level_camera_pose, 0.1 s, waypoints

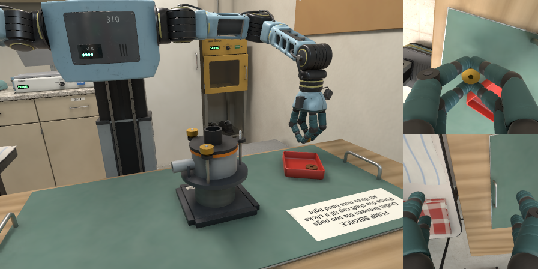R -458 79 424, 0 100 0, 99 0 17, 112, tips 19 -66 131, 19 66 131, -19 66 131, -19 -66 131. L 290 264 702, 1 100 0, 51 -1 -86, 0, tips 19 5 130, 19 -6 131, -19 -6 131, -19 5 131. Base. Camera 322, -1 33 94, 100 4 0
R385520356500600500599500517112t500500500i500500500m500500500r500500500 L573566426501600500551499414000t500500500i500500500m500500500r500500500 B500500500

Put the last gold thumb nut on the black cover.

L558556413500600500585500447000t500490495i500515493m500516492r500484492
